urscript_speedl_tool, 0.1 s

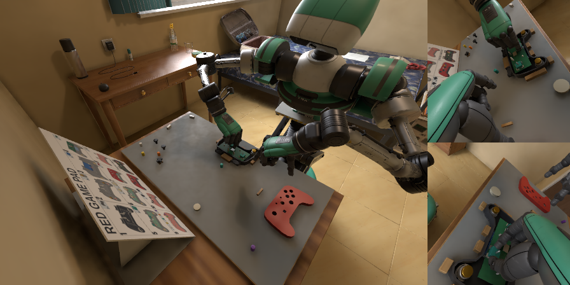R 64 519 572, 0 100 0, 72 0 -69, 4, tips 15 35 124, 15 62 126, 6 45 63, -10 43 56, -22 42 50. L 174 448 393, 0 100 0, 84 0 -54, 69, tips 16 10 124, 15 -104 124, 6 -43 74, -10 -40 66, -21 -39 59. Base. Camera 564, -1 67 74, 100 2 0

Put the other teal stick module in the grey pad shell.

speedl(in_tool([0.000, 0.000, 0.000, 0.00, 0.00, 0.00]), a=5) # right
rq_move(245) # right
set_thumb([-0.010, -0.012, 0.001]) # right
set_index([0.000, 0.022, 0.001]) # right
set_middle([0.000, 0.000, 0.000]) # right
set_ring([0.000, 0.000, 0.000]) # right
set_little([0.000, 0.000, 0.000]) # right
speedl(in_tool([-0.061, -0.042, 0.002, 0.00, 0.01, -0.24]), a=5) # left
rq_move(124) # left
set_thumb([0.001, -0.018, -0.016]) # left
set_index([0.000, 0.015, 0.005]) # left
set_middle([0.000, 0.000, 0.000]) # left
set_ring([0.000, 0.000, 0.000]) # left
set_little([0.000, 0.000, 0.000]) # left
set_base([0.000, 0.000, 0.00])
